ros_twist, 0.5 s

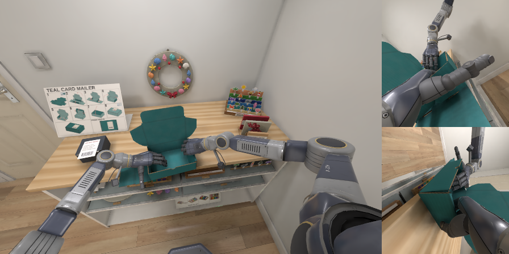R 563 -84 852, 62 7 -78, -12 99 0, 18, tips 16 41 123, 21 75 125, 4 73 125, -13 69 122, -28 70 109. L 505 103 813, 9 -46 -88, -7 88 -46, 62, tips 123 -19 41, 22 -95 125, 10 -96 126, -13 -91 122, -31 -87 110. Base. Camera 114 -12 1431, 74 -11 -67, -15 -99 0

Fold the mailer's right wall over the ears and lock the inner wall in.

right_twist: {linear: {x: -0.003, y: 0.001, z: 0.005}, angular: {x: 0.00, y: 0.00, z: 0.01}}
right_gripper: {position: 0.000}
right_thumb: {thumb_x: 0.002, thumb_y: 0.013, thumb_z: -0.009}
right_index: {index_x: -0.001, index_y: -0.007, index_z: -0.002}
right_middle: {middle_x: 0.001, middle_y: -0.009, middle_z: 0.000}
right_ring: {ring_x: 0.001, ring_y: -0.014, ring_z: -0.003}
right_little: {little_x: 0.000, little_y: -0.010, little_z: 0.000}
left_twist: {linear: {x: 0.000, y: -0.001, z: 0.000}, angular: {x: 0.00, y: 0.00, z: 0.00}}
left_gripper: {position: 0.047}
left_thumb: {thumb_x: 0.000, thumb_y: 0.000, thumb_z: 0.000}
left_index: {index_x: 0.000, index_y: 0.000, index_z: 0.000}
left_middle: {middle_x: 0.000, middle_y: 0.000, middle_z: 0.000}
left_ring: {ring_x: 0.000, ring_y: 0.000, ring_z: 0.000}
left_little: {little_x: 0.000, little_y: 0.000, little_z: 0.000}
cmd_vel: {linear: {x: 0.000, y: 0.000}, angular: {z: -0.002}}
